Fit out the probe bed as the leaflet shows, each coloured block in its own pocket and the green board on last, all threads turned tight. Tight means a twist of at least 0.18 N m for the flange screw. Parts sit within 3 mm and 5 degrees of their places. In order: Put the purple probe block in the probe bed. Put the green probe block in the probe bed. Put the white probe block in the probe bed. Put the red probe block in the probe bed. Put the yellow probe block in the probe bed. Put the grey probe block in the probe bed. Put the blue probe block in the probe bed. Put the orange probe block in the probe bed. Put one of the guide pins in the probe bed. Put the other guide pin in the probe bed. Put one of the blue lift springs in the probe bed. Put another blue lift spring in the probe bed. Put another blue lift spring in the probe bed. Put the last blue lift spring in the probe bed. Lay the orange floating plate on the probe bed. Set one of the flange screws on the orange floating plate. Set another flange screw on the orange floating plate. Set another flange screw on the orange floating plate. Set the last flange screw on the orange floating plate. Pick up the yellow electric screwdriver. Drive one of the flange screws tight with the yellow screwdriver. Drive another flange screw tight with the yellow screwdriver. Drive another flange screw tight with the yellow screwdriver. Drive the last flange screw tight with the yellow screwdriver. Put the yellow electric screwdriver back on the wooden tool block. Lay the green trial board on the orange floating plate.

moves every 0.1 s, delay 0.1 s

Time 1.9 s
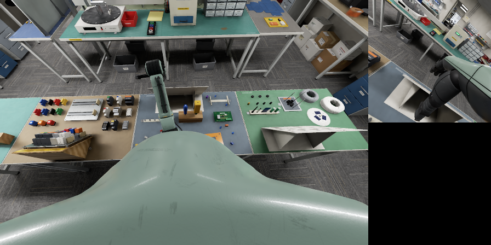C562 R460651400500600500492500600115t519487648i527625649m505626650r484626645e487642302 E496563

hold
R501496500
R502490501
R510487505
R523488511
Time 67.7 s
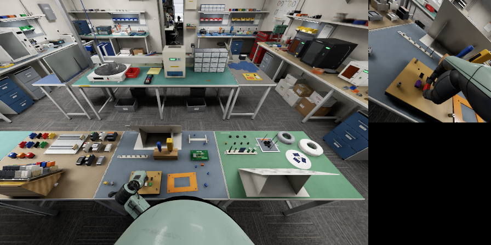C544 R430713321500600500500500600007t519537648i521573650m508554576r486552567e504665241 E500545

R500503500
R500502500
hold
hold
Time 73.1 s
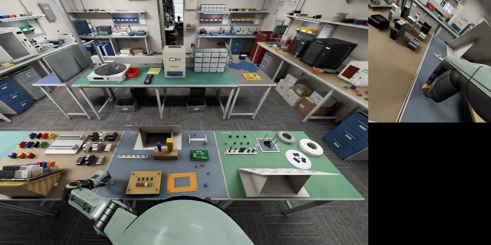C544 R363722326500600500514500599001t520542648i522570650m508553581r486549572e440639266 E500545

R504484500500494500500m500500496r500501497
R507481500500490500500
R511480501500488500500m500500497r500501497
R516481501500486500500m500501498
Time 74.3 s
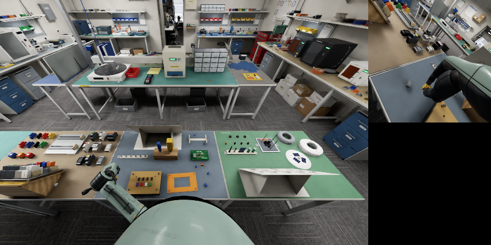C544 R393703328499600501446499584001t519542648i522570650m508554576r486552567e481661256 E500545

R534499502500483500500
R534499502499482499500
R533499502499482499500
R533500502500482500500
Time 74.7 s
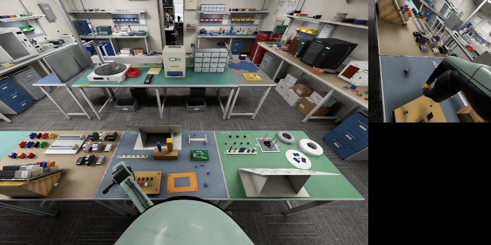C544 R406703329499600501428499569001t519542648i522570650m508554576r486552567e492664252 E500545

R534501502500482500500
R534501502500482500500
R534501502500483500500
R534501502500483499500
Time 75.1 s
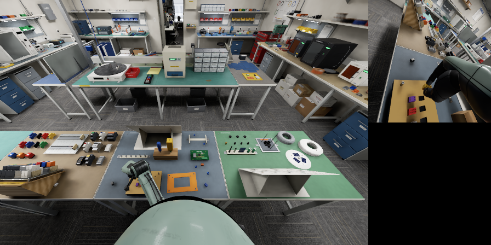C544 R421703330498600501412498547001t519542648i522570650m508554576r486552567e498665249 E500545

R534502502499482499500
R533504502499482499500
R533506503500482499500
R532509502499482499500
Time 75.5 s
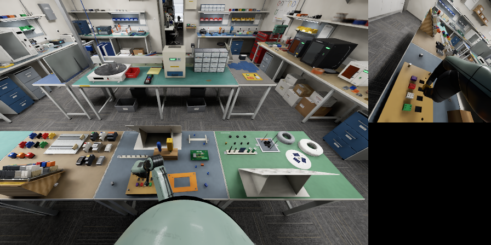C544 R436705331498600501402498520001t519542648i522570650m508554576r486552567e500664250 E500545

R528513502499484499500t502508498
R518515502499488499500
R509514501499493499500
R503509500
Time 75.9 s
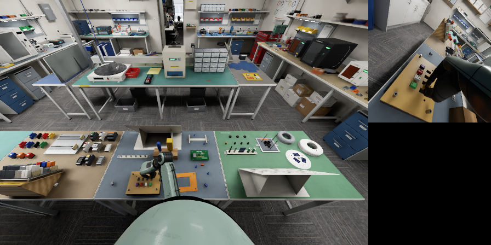C544 R445711331498600500400498501001t520541648i522570649m508554576r486552567e500664254 E500545

hold
R500501500500500499500
hold
hold
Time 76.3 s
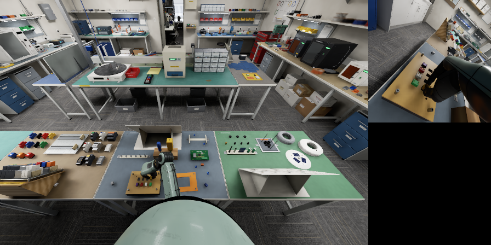C544 R445712331499600500400499501001t520541648i522570649m508554576r486552567e500664254 E500545

hold
hold
R500501500501500502500
R501503500501501503500
R501504500500501502500
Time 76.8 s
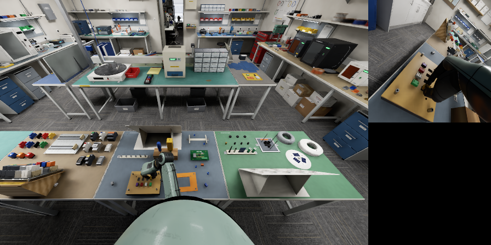C544 R445712331496600500400496502001t520541648i522570649m508554576r486552567e500664253 E500545

R501505499500500501500
R500504500
R500504500
hold
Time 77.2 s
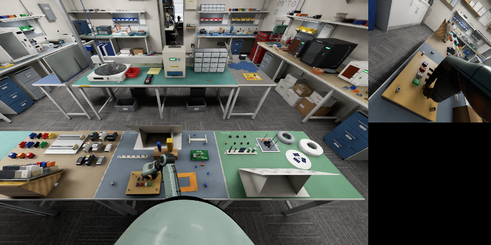C544 R445714331496600500400496502001t520541648i522570649m508554576r486552567e500664253 E500545

hold
hold
Rt501504499i500496499
R500501500t500499500i500499500
Ri500501500
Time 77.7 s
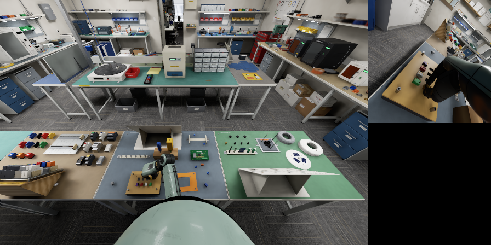C544 R445714331496600501400496502002t520541649i522570650m508554576r486552567e500664253 E500545

Rt500499500
Rt500499500i500501500
Rt500498500i500501500
Rt500494500i499505500m500500501r500500501
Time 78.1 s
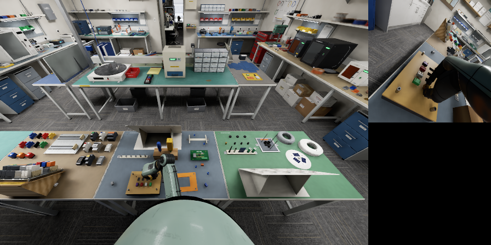C544 R445714331496600501400496502004t520540648i522572650m508554576r486552567e500664253 E500545

R500499500t500489500i499510500m500501504r500498505
R500494500t500486500i498510500m500499508r500499506
R498488500t500491500m500496507r500499506
R490482500500497500500t500498500i499503500m500498507r500499506
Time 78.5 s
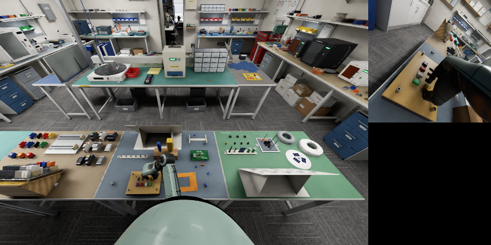C544 R445712331496600501400496502020t520528648i520582650m508554582r486551572e500664253 E500545

R479479499500494500500m500500506r500498505
R465482499500492499500r500498505
R453488499500490499500
R448494498500488500500
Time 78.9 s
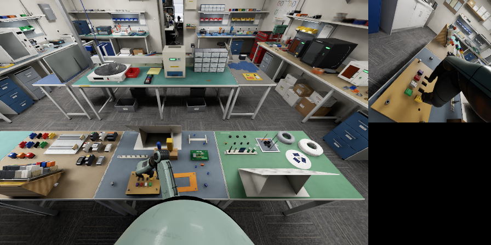C544 R433704331497600501400497492021t520528648i520584650m508552588r486548579e495663261 E500545

R447497498499488500500m500500501
R447498498500489500500
R446499498500489500500
R446502498500488500500
